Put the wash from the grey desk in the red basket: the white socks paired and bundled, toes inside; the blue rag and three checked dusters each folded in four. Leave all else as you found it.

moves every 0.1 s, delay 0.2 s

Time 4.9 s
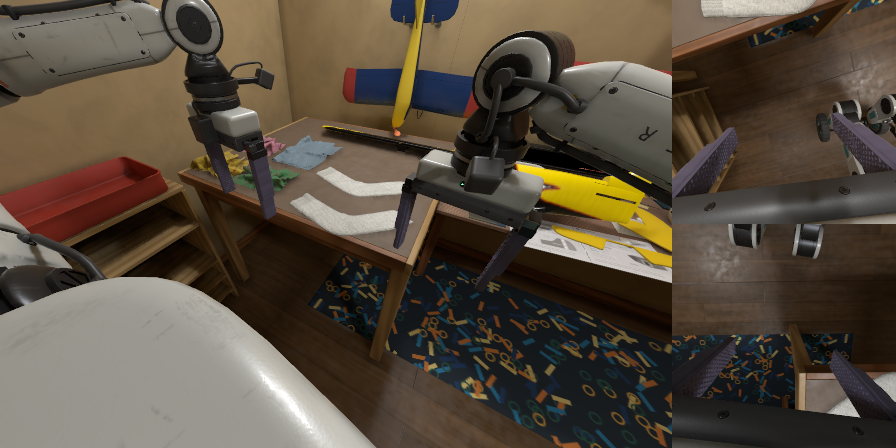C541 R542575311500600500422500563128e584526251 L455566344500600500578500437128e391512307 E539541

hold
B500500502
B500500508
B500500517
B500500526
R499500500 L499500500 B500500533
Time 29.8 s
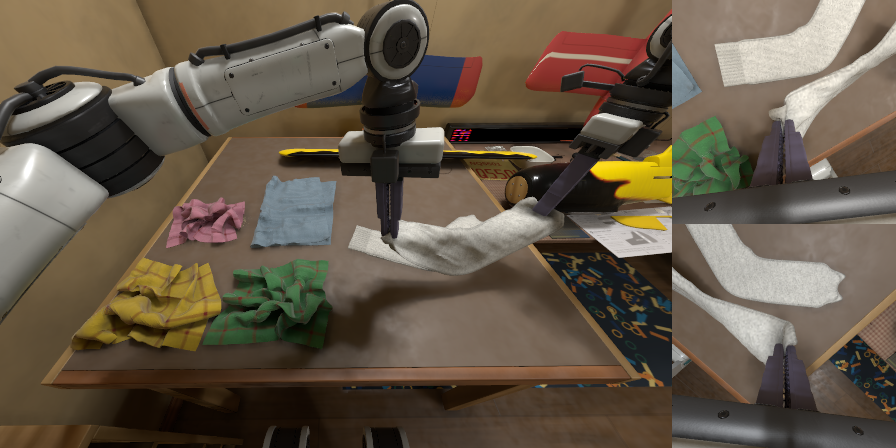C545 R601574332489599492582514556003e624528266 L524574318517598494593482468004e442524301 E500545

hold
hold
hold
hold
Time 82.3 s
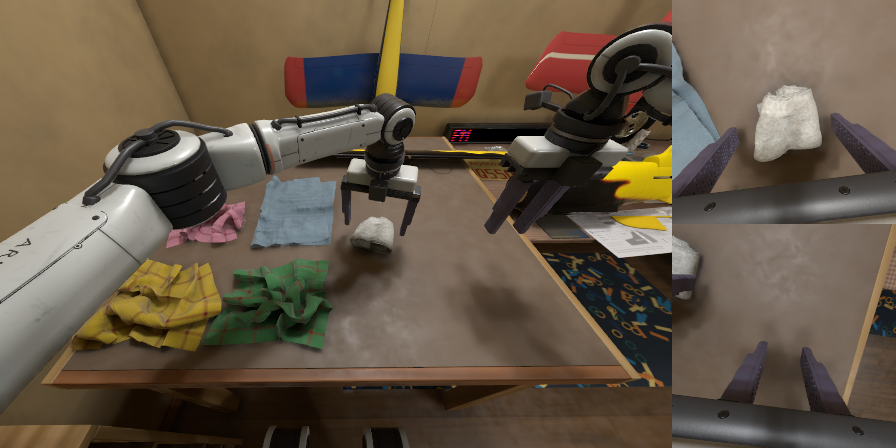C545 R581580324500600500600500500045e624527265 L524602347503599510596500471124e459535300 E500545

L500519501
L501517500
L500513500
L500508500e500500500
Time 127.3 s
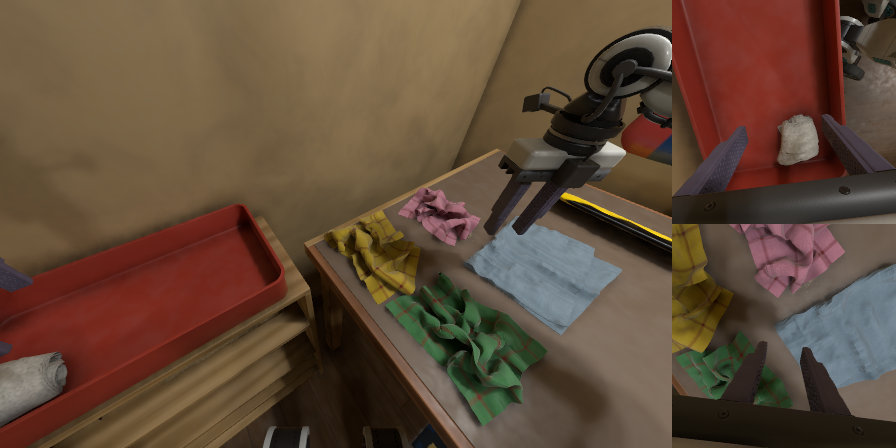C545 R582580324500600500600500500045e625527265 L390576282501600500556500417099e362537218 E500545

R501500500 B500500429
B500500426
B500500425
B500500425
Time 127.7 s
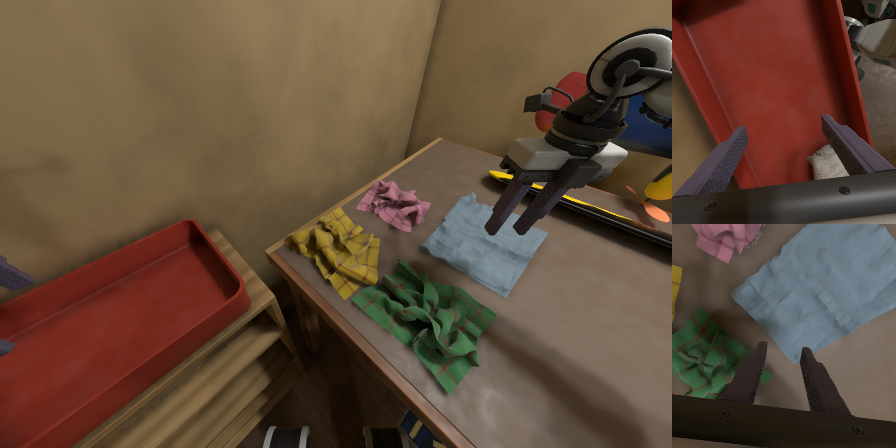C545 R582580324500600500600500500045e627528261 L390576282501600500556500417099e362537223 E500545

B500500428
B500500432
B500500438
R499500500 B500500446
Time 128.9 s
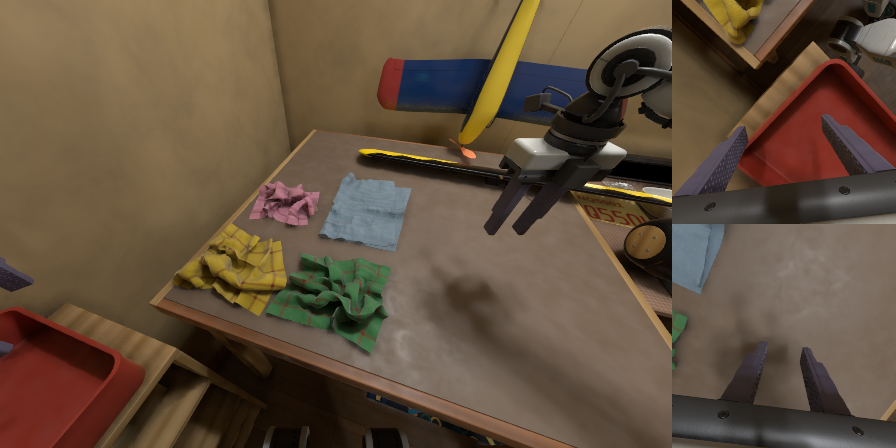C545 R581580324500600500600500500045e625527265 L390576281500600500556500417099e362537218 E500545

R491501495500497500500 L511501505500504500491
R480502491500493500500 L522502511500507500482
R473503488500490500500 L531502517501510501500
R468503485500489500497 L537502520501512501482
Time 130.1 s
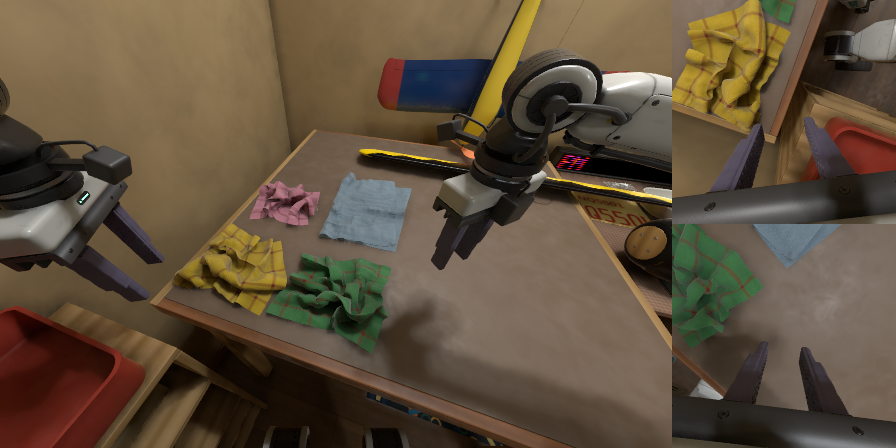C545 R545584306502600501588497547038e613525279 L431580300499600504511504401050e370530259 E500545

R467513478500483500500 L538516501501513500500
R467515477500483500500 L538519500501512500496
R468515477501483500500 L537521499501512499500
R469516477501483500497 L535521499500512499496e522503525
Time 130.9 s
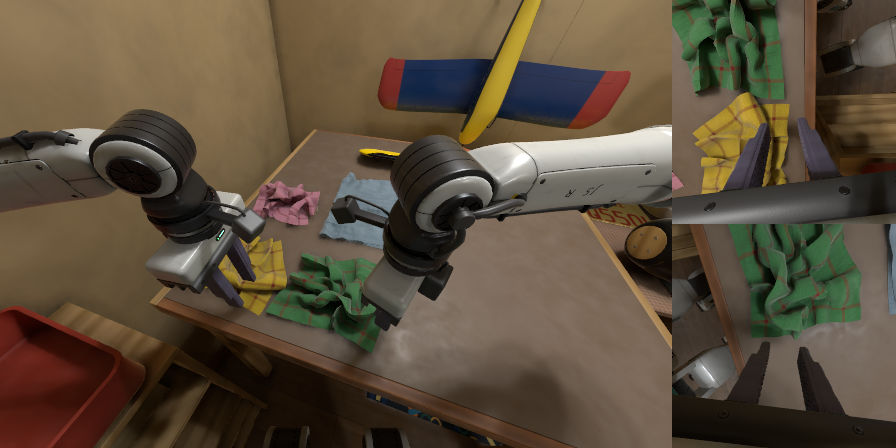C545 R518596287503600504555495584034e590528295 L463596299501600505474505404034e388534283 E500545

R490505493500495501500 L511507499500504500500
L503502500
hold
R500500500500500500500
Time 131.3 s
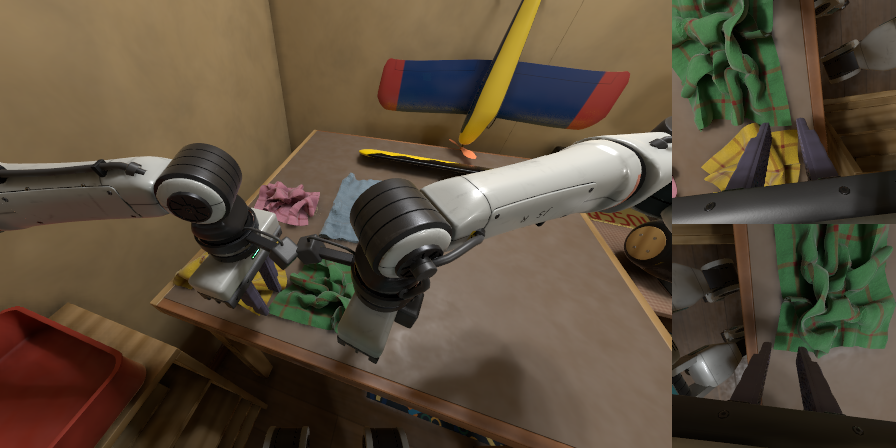C545 R513599283502600505547495588034e585529297 L468600299501600505468505405034e393535287 E500545

hold
R501502500500500500497 L500501500
R501511500500501500500 L500510501500498499500
R501521499500502500496 L499520502500497500497
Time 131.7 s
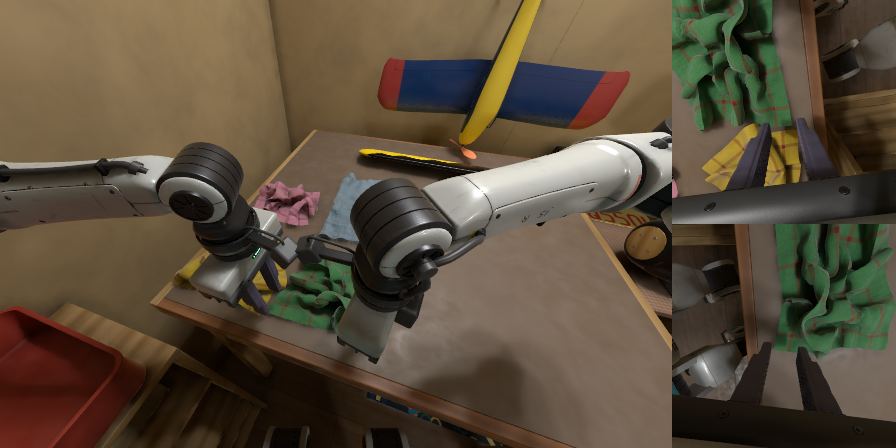C545 R513599283502600505547495588034e585529297 L468599299502600505468505405034e393535287 E500545

R501524499500502500500 L499524502
R501522499500502500500 L500523501500499500500
R501519499 L500519500
R500514500500500500492 L500514500
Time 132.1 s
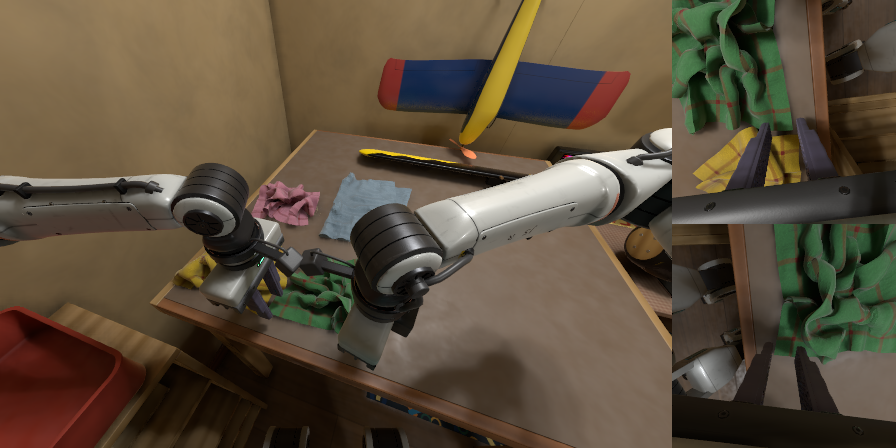C545 R514608283503600504549495587030e585535297 L468608300502600505471505405034e393540287 E500545

R500507502 L501507502501500500493
R502503503501500500492 L501502504500500500490
R503503504 L501502504500500500490
R503503505500500500494 L501502504500500500490
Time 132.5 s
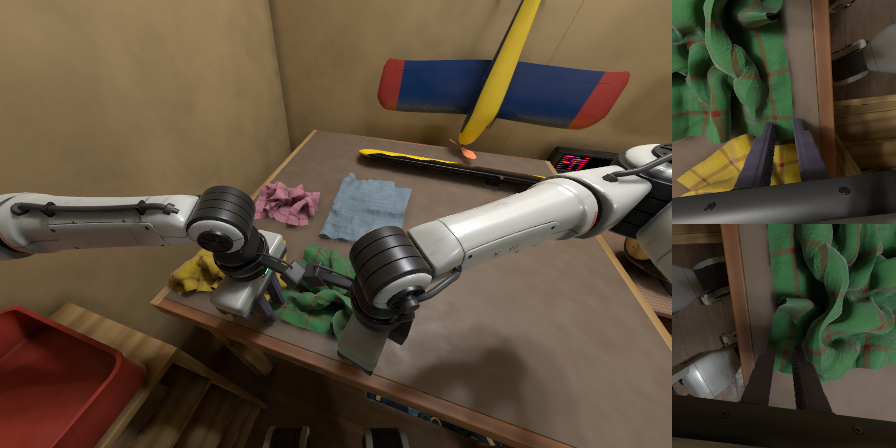C545 R514612283502600504550495587014e585537298 L468612300502600505471506404021e393542287 E500545

R503503505 L501502504500500500494
R503503505500500499495 L501502504500500500494
L501502503
R502503503 L501502502
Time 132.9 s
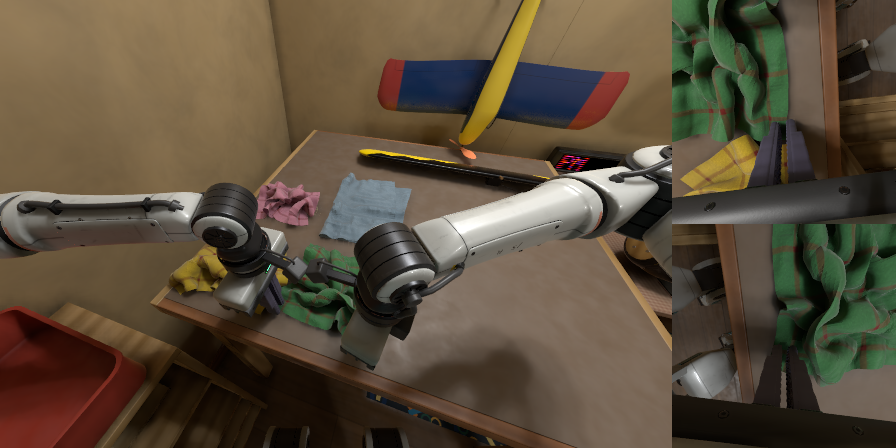C545 R515612285502600504550495587000e586537297 L469613302502600505471506404001e393542288 E500545

hold
L500502501
hold
hold
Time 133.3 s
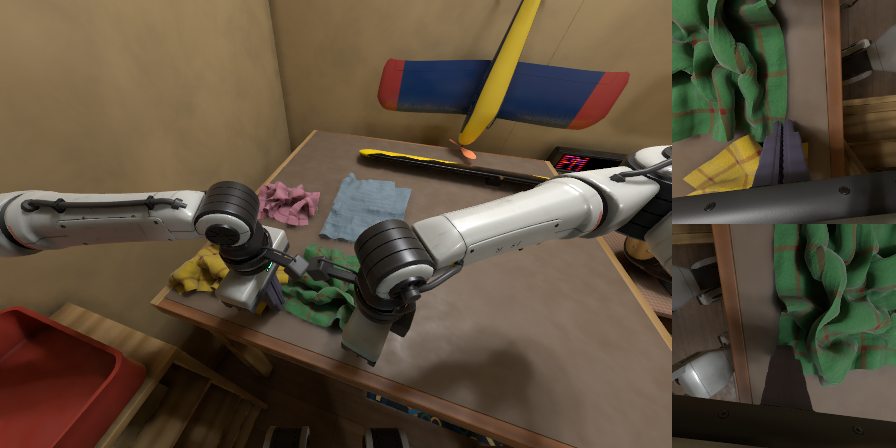C545 R515612285502600504549495587000e587537297 L469613303502600505471506404002e394542288 E500545

R501499501501501500510 L500498500500500500508
R501496501501501500526 L500495500500500500524
R501491502500500500500 L501491501499500500500
R501488503498499501540 L501488502498500501540
R502489505497500501540 L502488503497500501500
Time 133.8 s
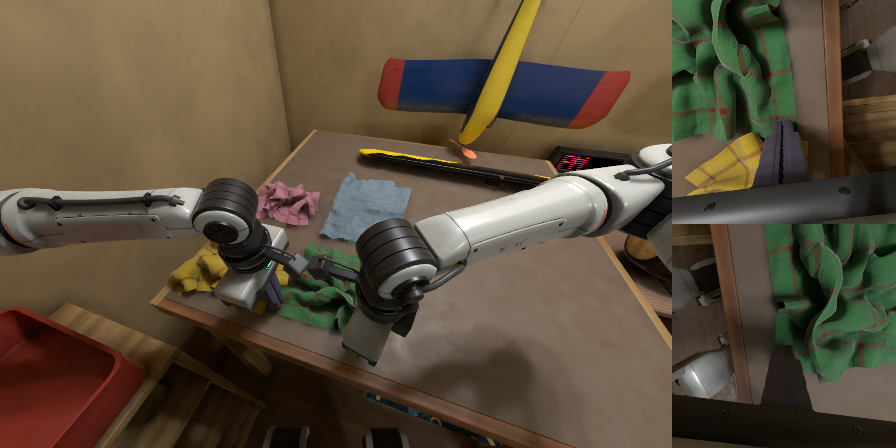C545 R515610286502600505550495586000e587535296 L469610303502600505471505404001e394541288 E500545

R502491505497500501528 L503491503497500501500
R500494502 L501495502
R500498501
hold
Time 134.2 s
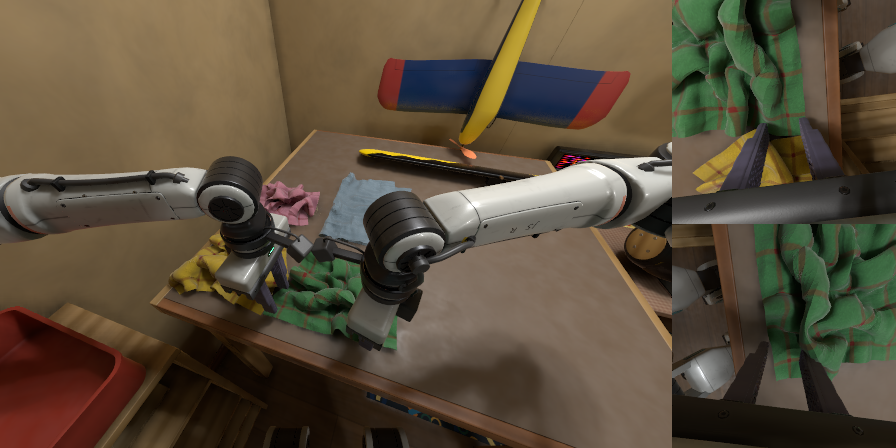C545 R516606287501600501550499587042e590534295 L470606304500600501471501404041e396540289 E500545

hold
R509501496500494500493 L499501498500501500494
R518502492499487500491 L497502496499502500491
R521503494499486500500 L497504496
R518505498500488500500 L497506496
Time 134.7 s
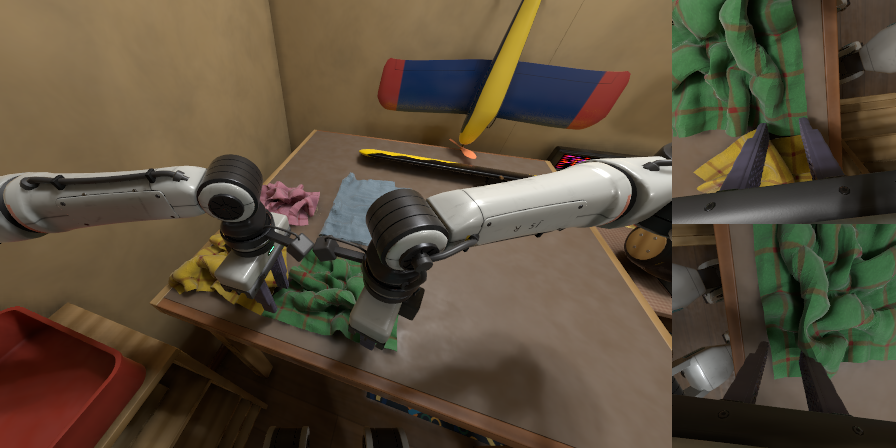C545 R519607286501600501544499590042e594534293 L470607303501600501470501405041e395540289 E500545

R514509501500491500500 L497509497
R509512503500495500500 L498511499
R504513503500498500500 L499512500
R501512501 L499511500
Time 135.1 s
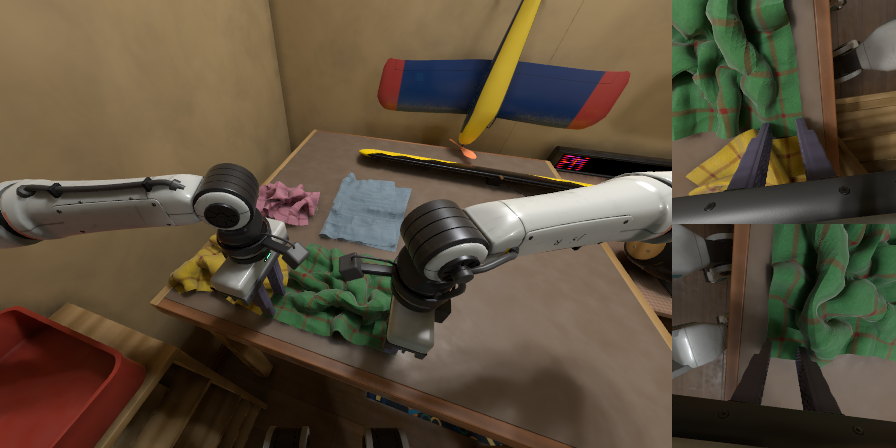C545 R526610286500600501528499596033e601537290 L468610302501600500469500405032e394542288 E500545

R500507500 L500507499
hold
hold
R500505500500500499490 L500504500500500500490
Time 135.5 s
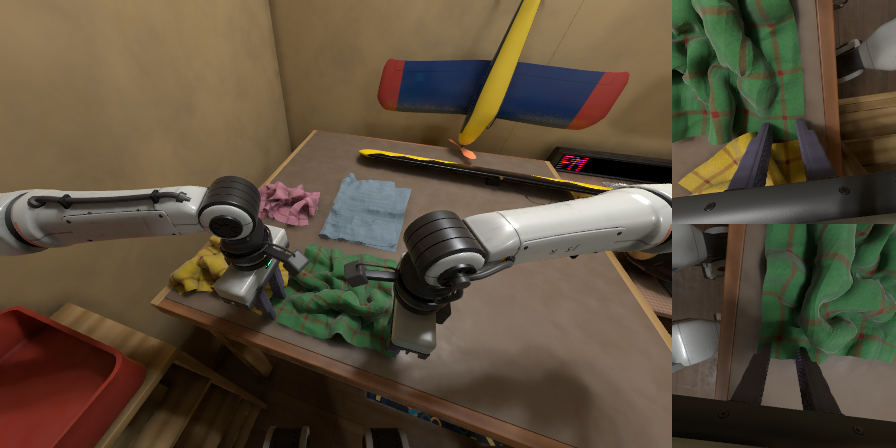C545 R526613286500600501527500596033e601538290 L468613302501600501470501405032e394543288 E500545

hold
hold
hold
R501505501500500500497 L500504500500500500497
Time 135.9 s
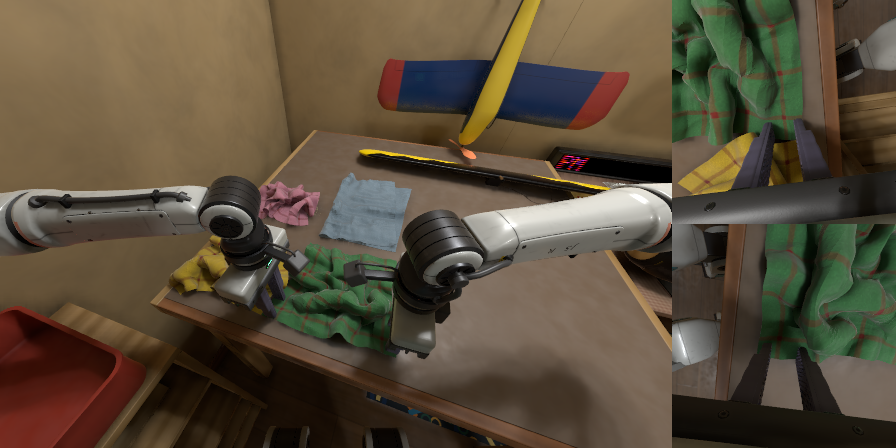C545 R526613286500600500527500596024e601538290 L468613302500600501469501405022e394543288 E500545

hold
R501505501500501499490 L500504500500500500490
hold
R501505500500500499497
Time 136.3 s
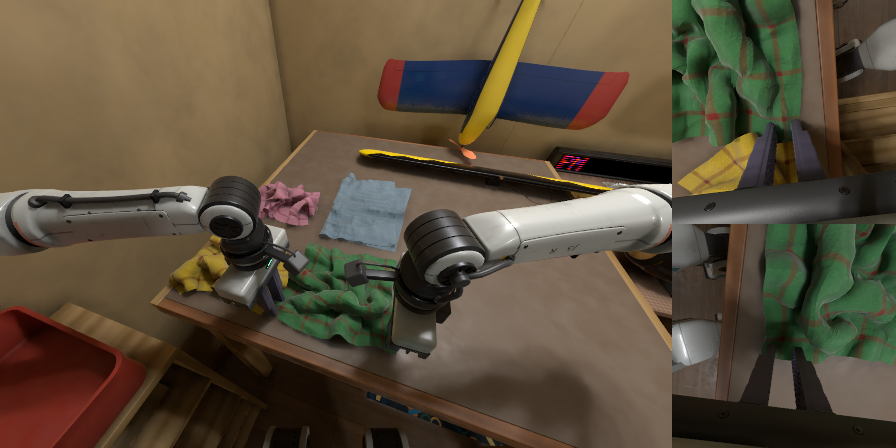C545 R526613286500600500527500596013e601538290 L468613302500600501469501405010e394543288 E500545

hold
R501505500500500500494 L500504500499500500495
R501505500500500500494 L500504500499500500495
hold
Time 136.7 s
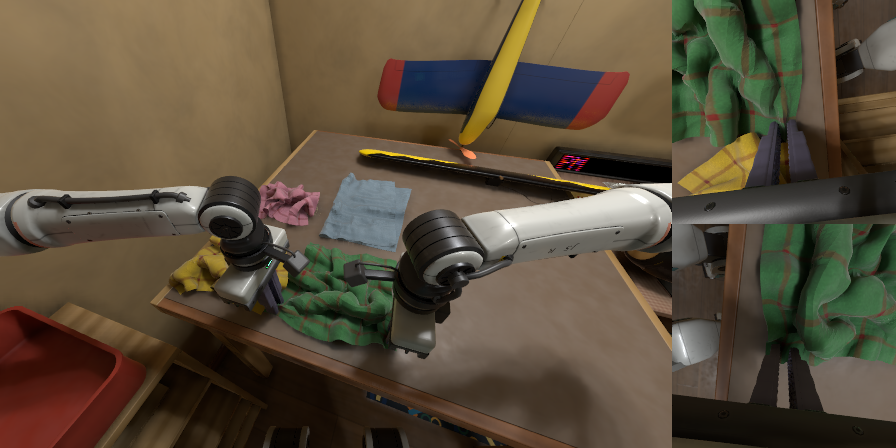C545 R526613286499600500527500596002e601538290 L468613302501600500469500405003e394543288 E500545

L500504500500500500500
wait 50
R503495501 L502495502
R506485501e505487497 L505484504e502498503
R507475502 L508474505e507484506
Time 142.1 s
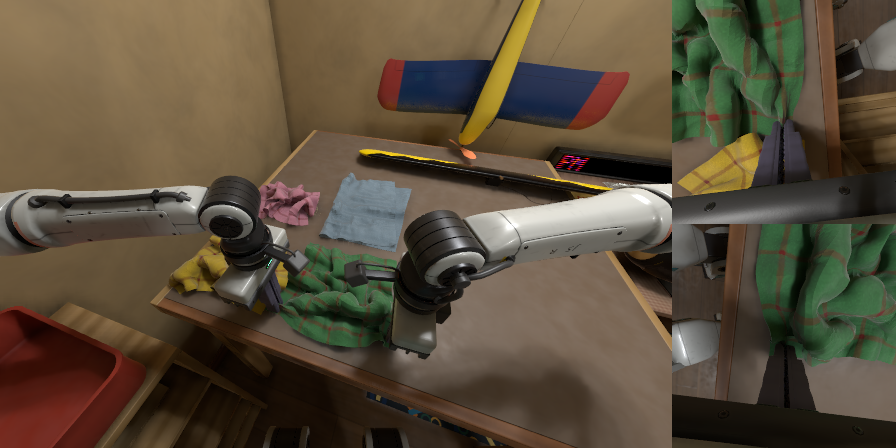C545 R527612286500600500527500596001e602537289 L468612302500600500469500405003e394543288 E500545

R506476501 L507477503
L503489502
L500498501
hold
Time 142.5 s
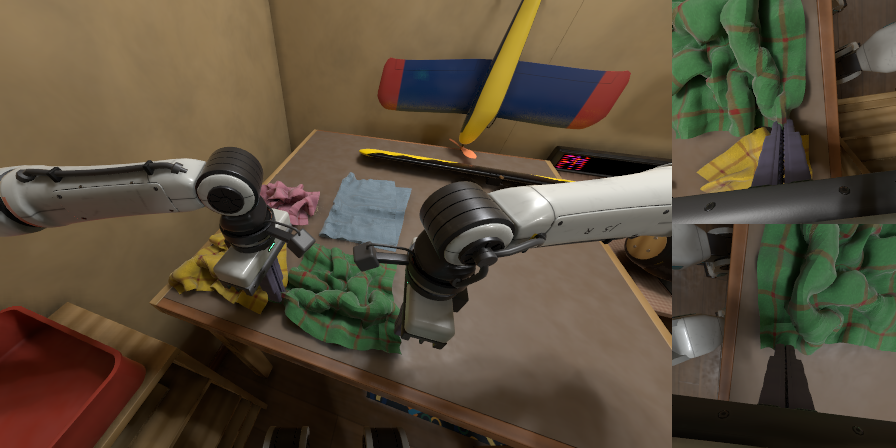C545 R529603287500600501527500596001e604532287 L471603304501600500469500405003e397537290 E500545

R500500500
hold
R500500500500500500526 L500500500
R496503496500497500500
R492506492500493500538
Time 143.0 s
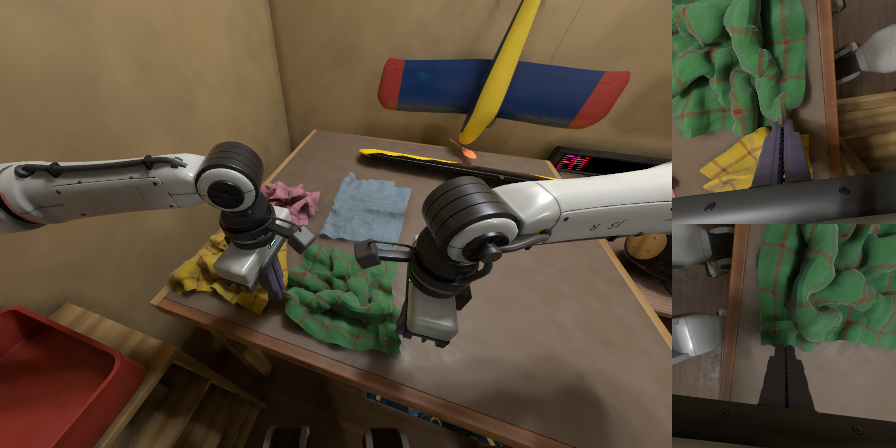C545 R529603287500600500527500596001e604532287 L471603304501600500469500405003e397537290 E500545

R492510493500492500500
R494512497500493500508
R497513500500495500500
R499514502500497500500
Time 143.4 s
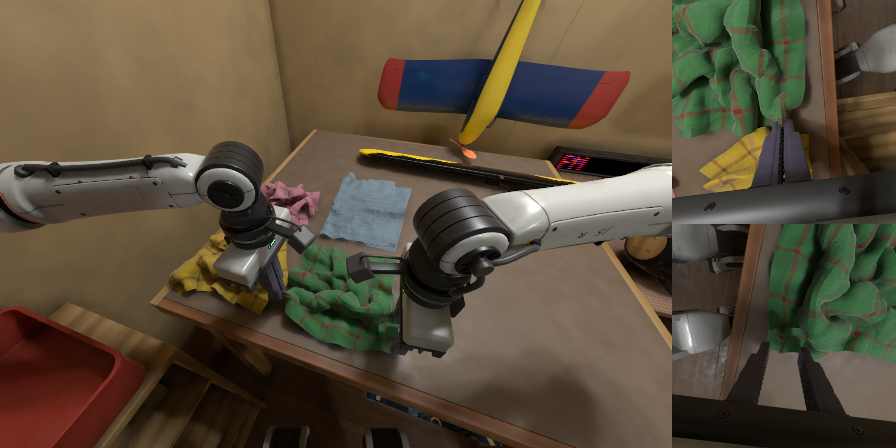C545 R526607284500600500517500599040e600534290 L471603304501600500469500405003e397537290 E500545

R499514502
R499512501
R500507500
R501504500500500500490
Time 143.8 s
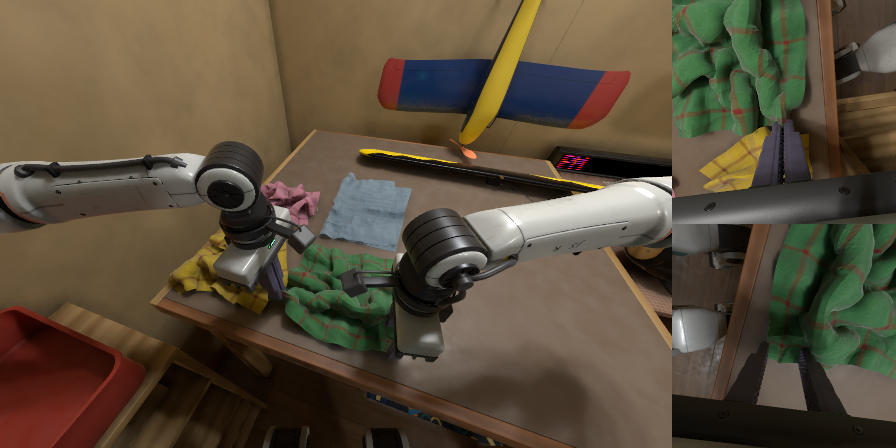C545 R525612285500600500514500599040e600537290 L471603304501600500469500405003e397537290 E500545

R501504500500500500490
R501504500500500500490
hold
hold
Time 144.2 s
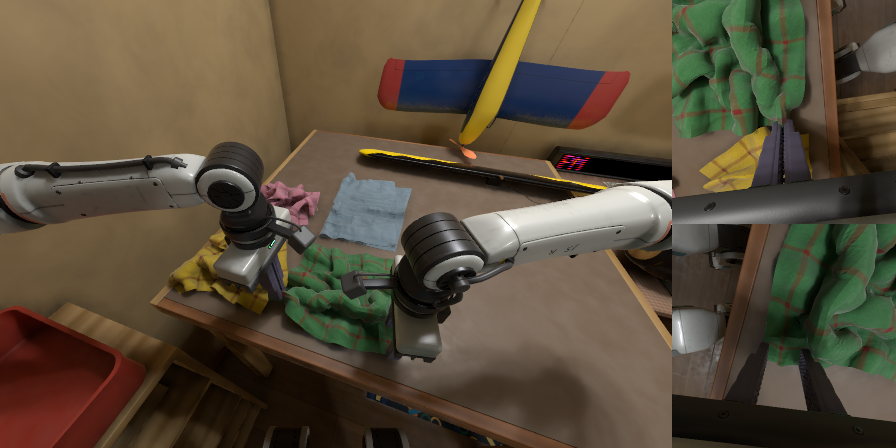C545 R526612285500600500514500599039e600537290 L471603304501600500469500405003e397537290 E500545

R501504500500500500496
hold
hold
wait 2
R501504500500501499490
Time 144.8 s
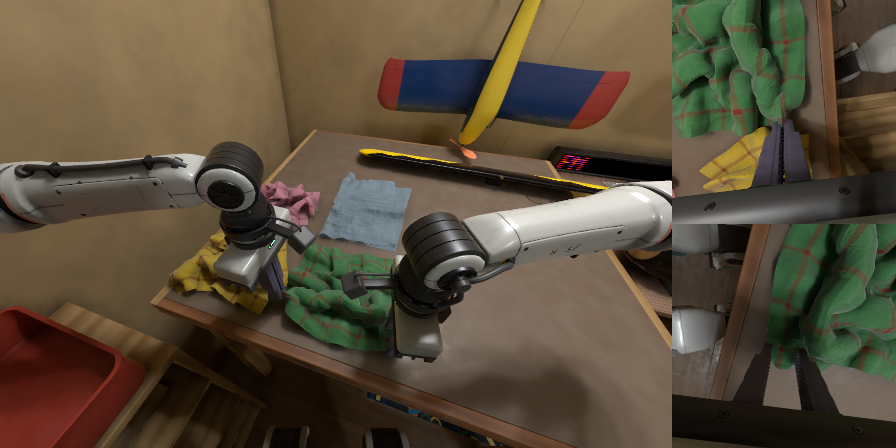C545 R526612285500600500513500599027e600537290 L471603304501600500469500405003e397537290 E500545

R501504500500501499490
R501504500500500500495
hold
R501504500500500500493
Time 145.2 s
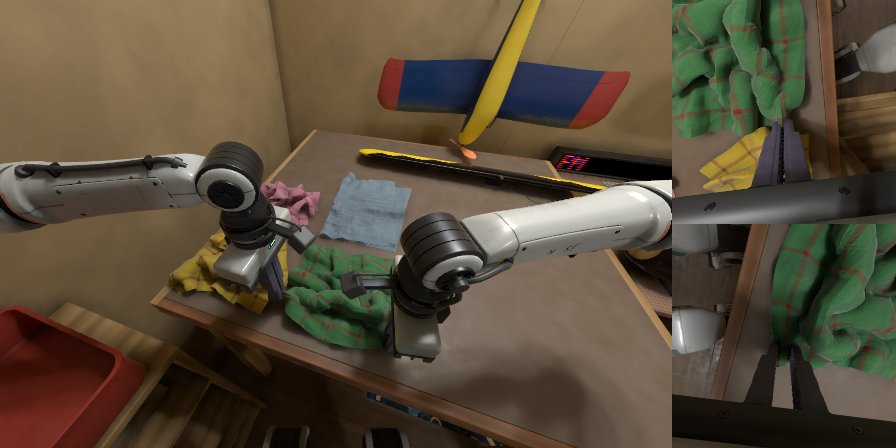C545 R526612285500600500514500599013e600537290 L471603304501600500469500405003e397537290 E500545

R501504500500500500493
hold
hold
hold
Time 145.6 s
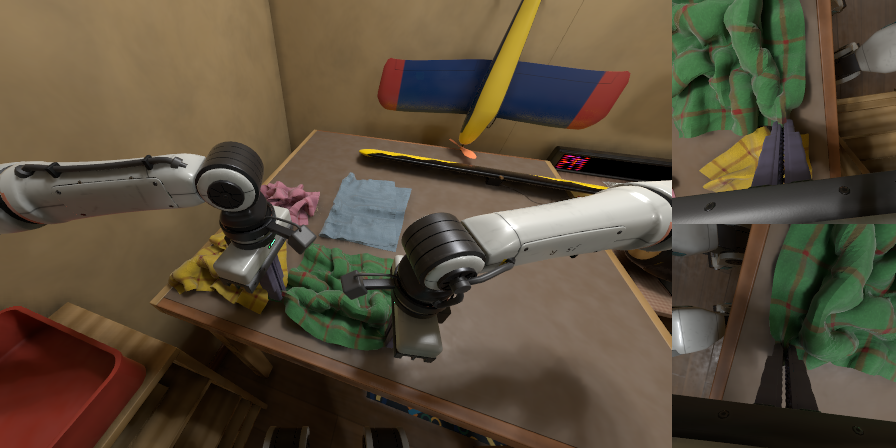C545 R525612285499600501513499599005e600537290 L471603304501600500469500405003e397537290 E500545

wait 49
R502497500499502499500 L501497501
R503488501499503499500 L502494501
R504479502500504500495 L502491501
R505473502500504500500 L503489502
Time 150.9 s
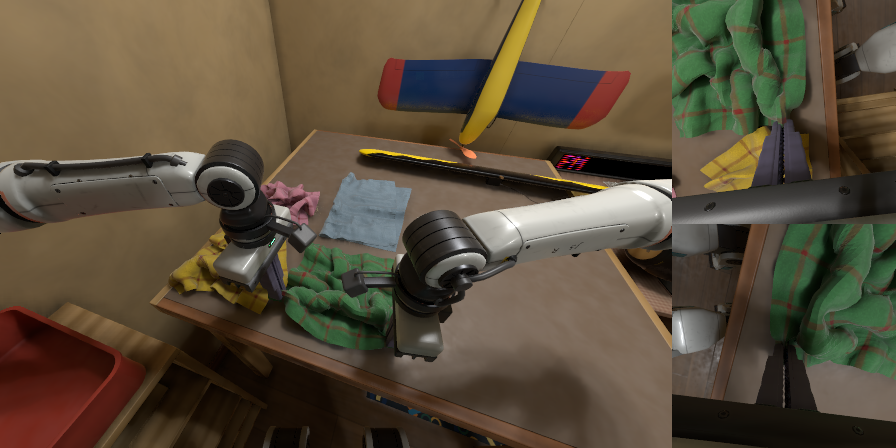C545 R526609285500600500516500599003e601536290 L471601304501600500469500405003e397537290 E500545

R506471503500504500500 L504486503
R506469506500504500500 L505482504
R508466509500505499500e507479493 L507475508
R510464512500505499500 L509468512
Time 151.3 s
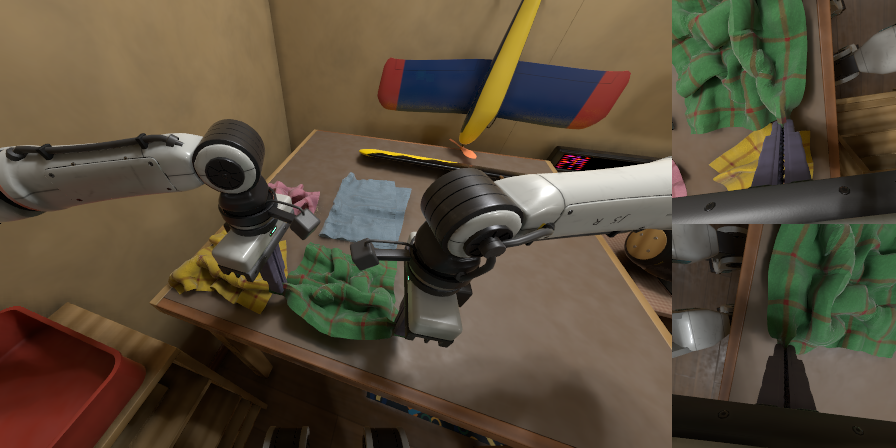C545 R529595287500600500523500597003e604529287 L473594305501600500469500405003e399534291 E500545

R511461514500505500500 L510463514
R512459514500505500500 L510460513500500501500
R510458511 L509458510e516473503
R508457508500502499500 L507458508e512466498
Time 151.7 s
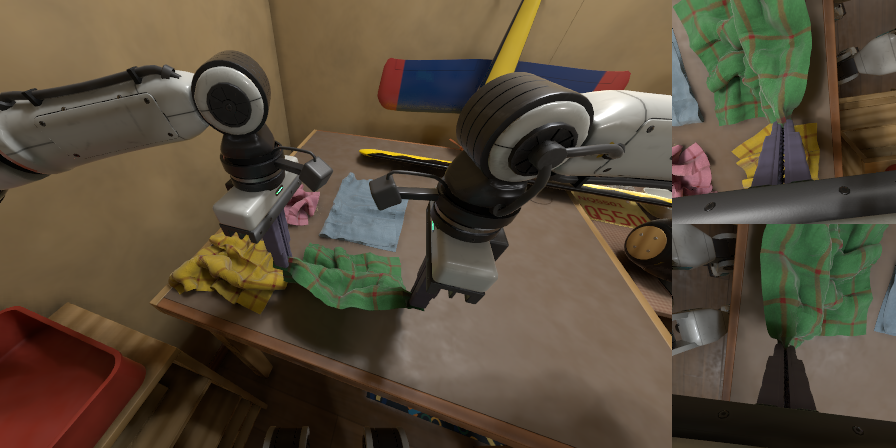C545 R533580292500600500529500596003e607521283 L477579311500600500469500405003e405526294 E500545

R507455504 L506456505e510460493
R505452502e498472490 L505453502e510459490
R504451500500500500500e497466486 L504451501e511460487
R504451500e496464483 L504452500e511461485
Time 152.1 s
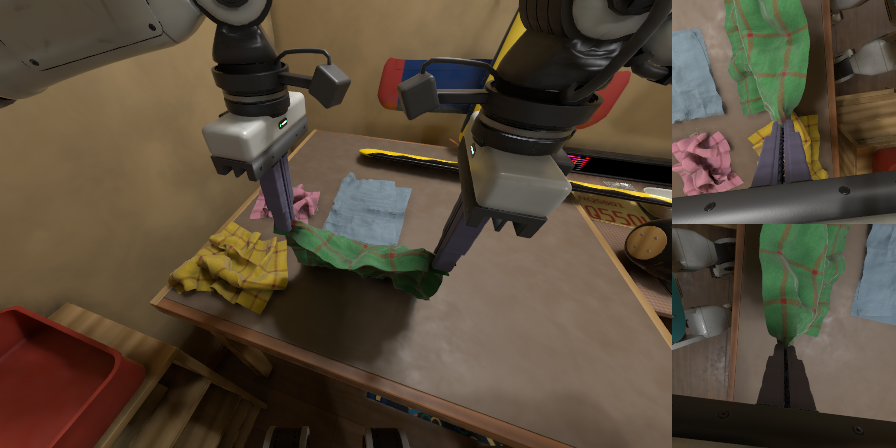C545 R537556295500600500531500595003e607511279 L480556313500600500469500405003e410509291 E500545

R504458500e496466482 L503459500e511467486
R503467500e496472483 L502468501e510475488
R501482501e497484490 L501482501e506486493
R500495501e499495497
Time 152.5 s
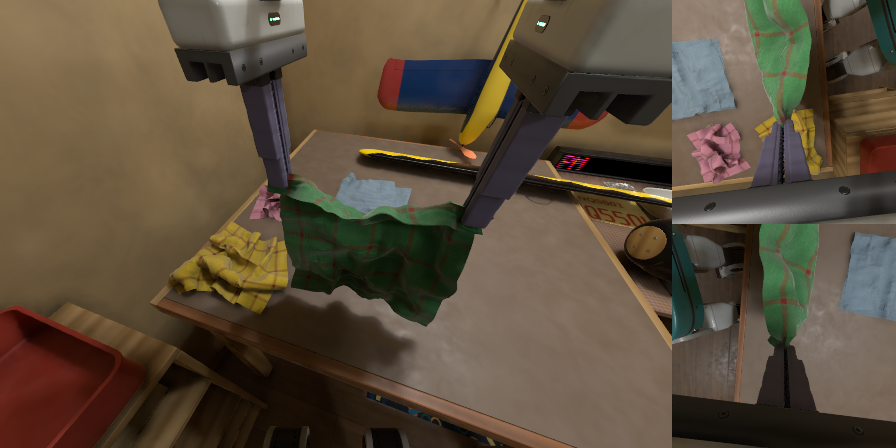C545 R538539295500600500531500595003e605497272 L481539313500600500469500405003e415495285 E500545

hold
hold
hold
hold
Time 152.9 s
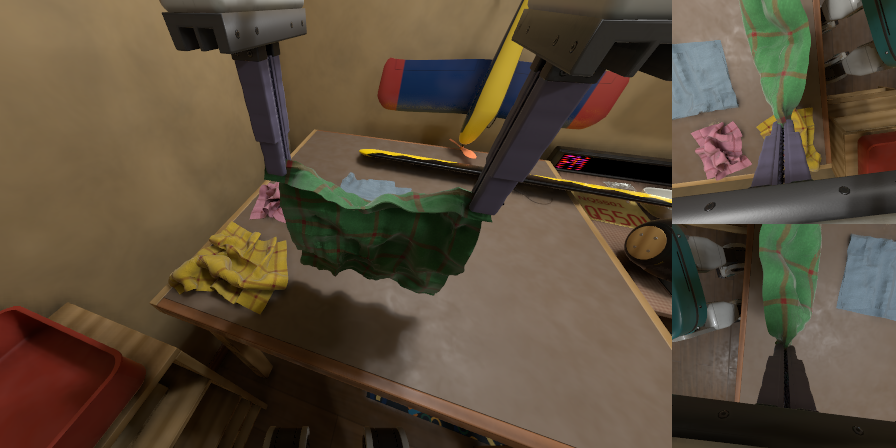C545 R538539295500600500531500595003e605495271 L481539313500600500469500405003e416494285 E500545

hold
hold
hold
hold
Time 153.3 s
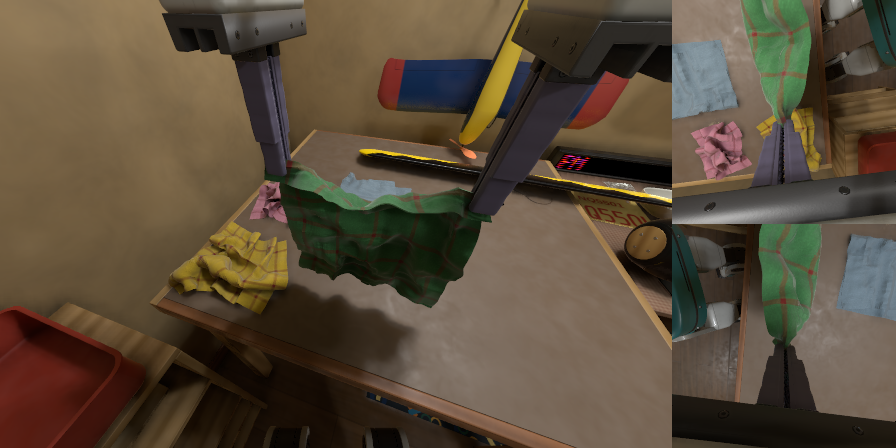C545 R538539295500600500531500595003e605495271 L481539313500600500469500405003e416494285 E500545

hold
hold
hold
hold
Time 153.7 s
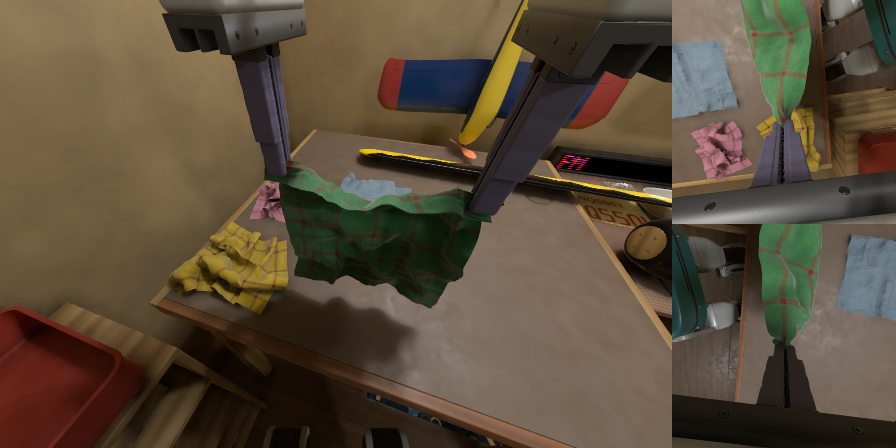C545 R538539295500600500531500595003e605495271 L481539313500600500469500405003e416494285 E500545

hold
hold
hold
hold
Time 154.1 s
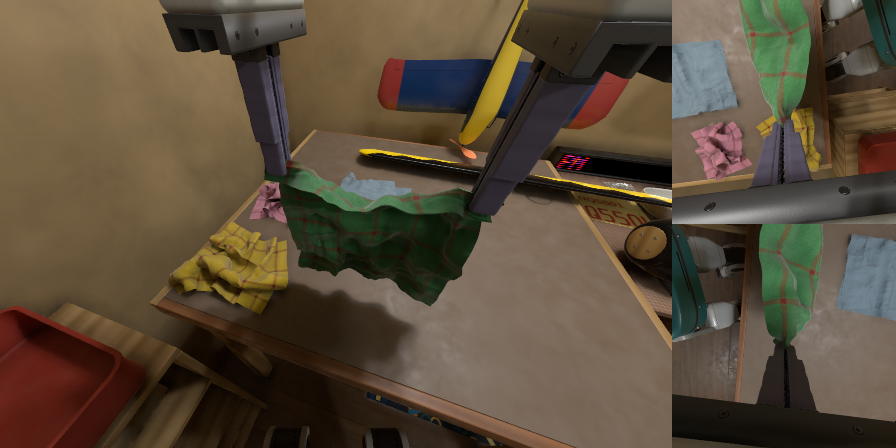C545 R538539295500600500531500595003e605495271 L481539313500600500469500405003e416494285 E500545

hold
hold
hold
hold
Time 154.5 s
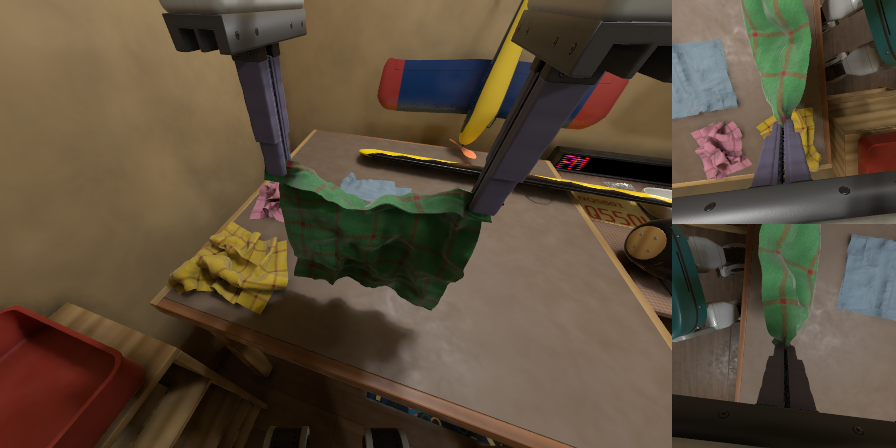C545 R538539295500600500531500595003e605495271 L481539313500600500469500405003e416494285 E500545

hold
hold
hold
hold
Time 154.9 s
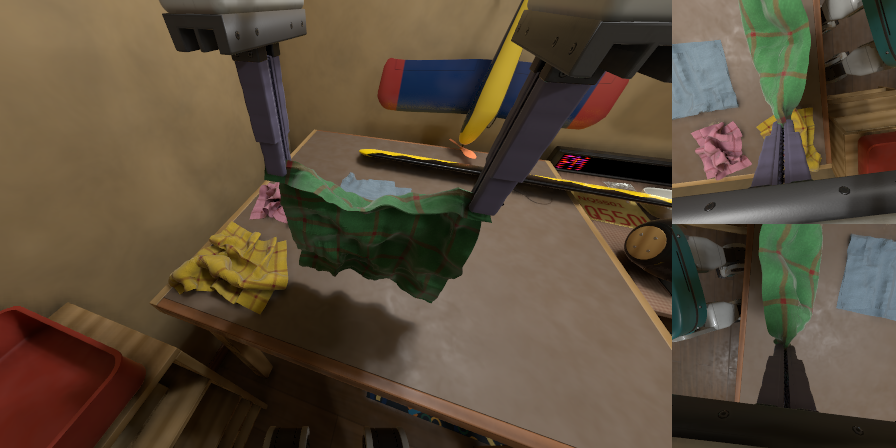C545 R538539295500600500531500595003e605495271 L481539313500600500469500405003e416494285 E500545

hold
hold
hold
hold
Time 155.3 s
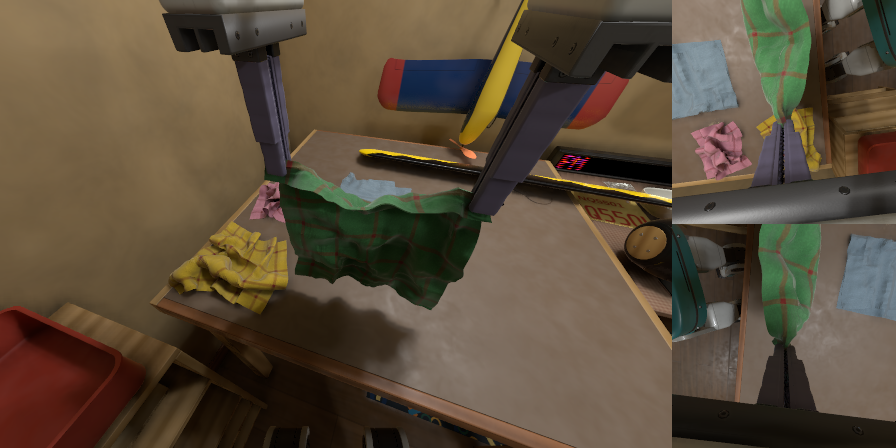C545 R538539295500600500531500595003e605495271 L481539313500600500469500405003e416494285 E500545

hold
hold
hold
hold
